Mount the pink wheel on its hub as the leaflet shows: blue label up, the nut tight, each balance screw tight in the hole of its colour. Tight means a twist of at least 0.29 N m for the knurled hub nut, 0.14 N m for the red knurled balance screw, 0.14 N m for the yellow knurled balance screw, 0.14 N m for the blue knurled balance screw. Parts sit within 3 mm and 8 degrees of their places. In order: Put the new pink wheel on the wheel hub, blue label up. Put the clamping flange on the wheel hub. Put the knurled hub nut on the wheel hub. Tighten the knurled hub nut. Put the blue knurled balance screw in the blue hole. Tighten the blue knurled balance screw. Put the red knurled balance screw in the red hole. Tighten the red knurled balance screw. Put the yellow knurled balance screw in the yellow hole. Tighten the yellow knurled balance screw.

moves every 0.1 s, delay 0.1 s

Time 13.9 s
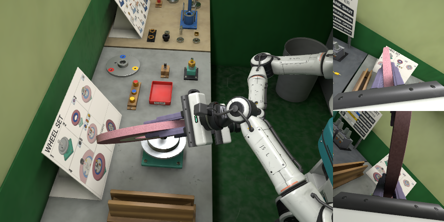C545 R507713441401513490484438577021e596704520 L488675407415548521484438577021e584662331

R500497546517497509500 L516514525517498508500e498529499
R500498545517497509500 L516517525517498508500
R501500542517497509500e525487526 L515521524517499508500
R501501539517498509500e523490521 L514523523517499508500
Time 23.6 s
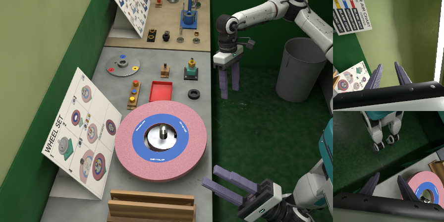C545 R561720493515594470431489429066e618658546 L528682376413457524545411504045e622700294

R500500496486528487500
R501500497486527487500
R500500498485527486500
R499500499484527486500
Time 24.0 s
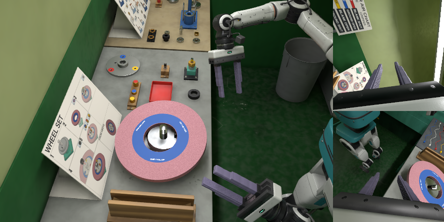C545 R562720492516584447408492461066e623662550 L528682376413457524545411504045e622700294

R499501500485526486500
R498502502485526485500
R497503503485526484500
R495505504485526484500
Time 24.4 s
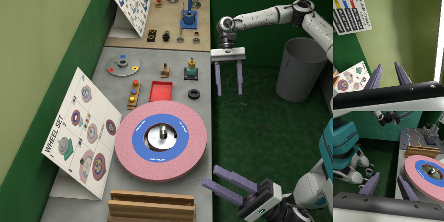C545 R561720492506566425400510500066e631668554 L528682376413457524545411504045e622700294

R493506505485525483500
R491508506485525483500
R488509507484525483500
R486510507484524483500
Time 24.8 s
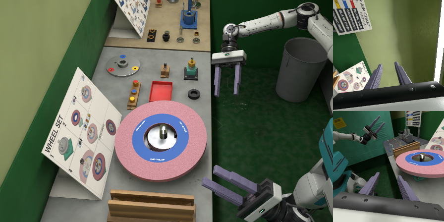C545 R558723494489548413413538532066e638673556 L528682376413457524545411504045e622700294

R484511507484524483500
R482511507483524483500
R481512507483524483500
R479512507483524483500
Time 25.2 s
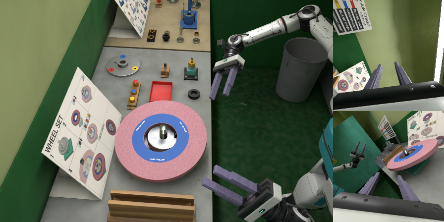C545 R550728497464529411446571545066e642676557 L528682376413457524545411504045e622700294

R479512506483523483500
R479512507482523483500
R479512506483522484500
R480512506484520484500e496501500
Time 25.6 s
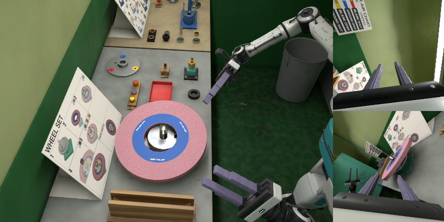C545 R541734500441519422483592536066e642678557 L528682376413457524545411504045e622700294

R482510503485517486500e494500499
R482508501487516488500
R479509494491511491500
R473508484496505496500
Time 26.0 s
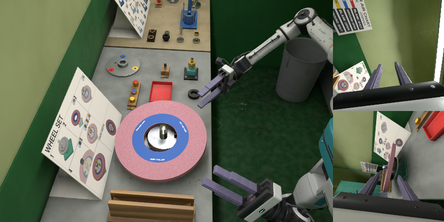C545 R532738501426517435509598516066e640679556 L528682376413457524545411504045e622700294

R470508477500501499486
R470507475
R471506476
R474506478500501500500e473508487
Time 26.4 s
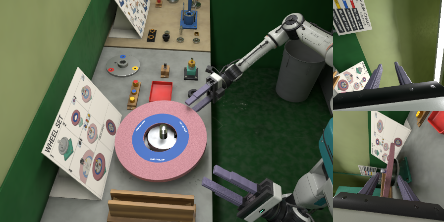C545 R521741493426518435511598515066e628682552 L527682376413457524545411504045e622700294

R478505481e477506488
R482504485
R488503491
hold
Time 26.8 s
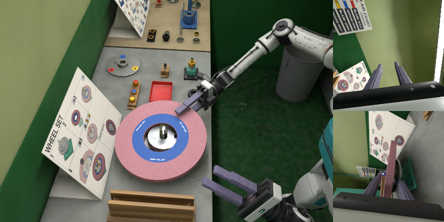C545 R511744484425518436511598514052e618685547 L528682376413457524545411504045e622700294

hold
hold
R500500499
R500500499500500500460
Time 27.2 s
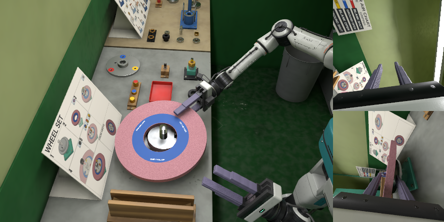C545 R510744483425518436511598514052e617686546 L528682376413457524545411504045e622700294

R500500500500500500460
R500500500500500500460
hold
R500500500500500500460
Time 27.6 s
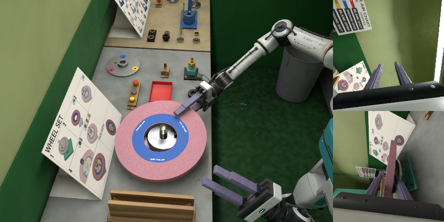C545 R510744483425518436511598514035e617686546 L528682376413457524545411504045e622700294

R500500500500500500476
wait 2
R500499500
R501498500
R501497501
R502496502
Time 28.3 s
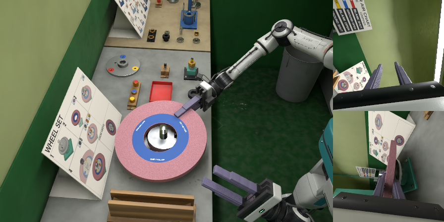C545 R510744483425518436511598514021e617686546 L527682376413457524545411504045e622700294

R503496504
R505495506
R506496508
R507496509
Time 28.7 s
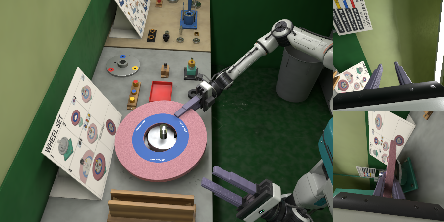C545 R510744483425518436511598514021e617686547 L527682376413458524545411504045e622700294

R508496511 L502499501
R507496511
R505496508 L502499500
R503496505
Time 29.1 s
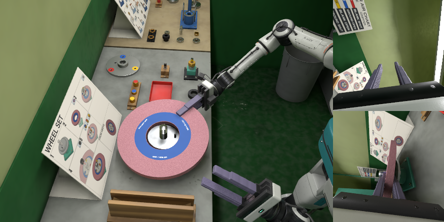C545 R512744486425516436510599513021e619686547 L527682376413457524545411504045e622700294

hold
hold
hold
R502496503502500499500
R502498504501500500500
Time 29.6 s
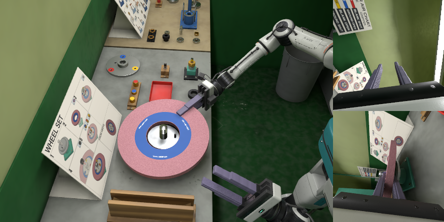C545 R512744486425516436510599512021e619686547 L527682376413457524545411504045e622700294

R502500505500499501500
R501500505
R502500505500500500500
R502500504500500500500
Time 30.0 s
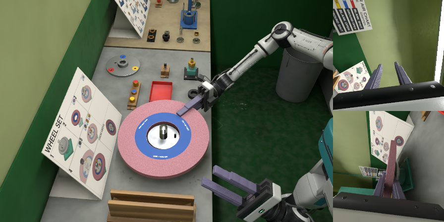C545 R512746487425513435507599511021e618688547 L527682376413458524545411504045e622700294

R502500505500500500500
R502500504500500500500
R502501504500500500500
R502500504500500500500
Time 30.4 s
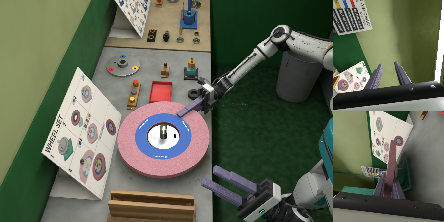C545 R513748487425508434505600507021e617691545 L527682376413457524545411504045e622700294

R502500504500500500500
R502500504500500500500
R502500504500500500500
R502500504500500500500
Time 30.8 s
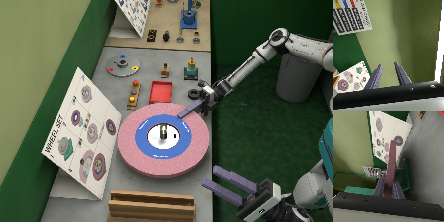C545 R513750487425504434502600504021e616694544 L527682376413457524545411504045e622700294

R502500504500500500500
R502501504500500501500
R502500504
R501499503501499500500
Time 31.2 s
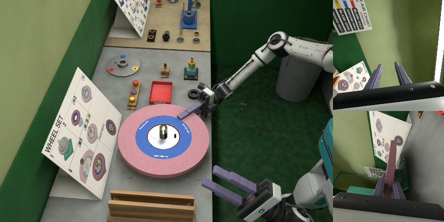C545 R513752487425500434500600500021e615697542 L527682376413457524545411504045e622700294

R500499502501499500500
R500500501
R500500500500500500500
hold
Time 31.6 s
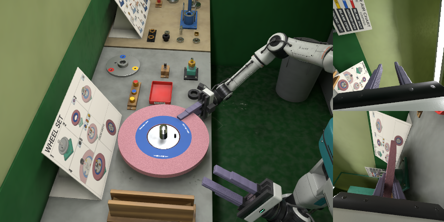C545 R513752487425500434500600500021e614698542 L528682376413457524545411504045e622700294

R500500500
hold
hold
R500500500500499500530
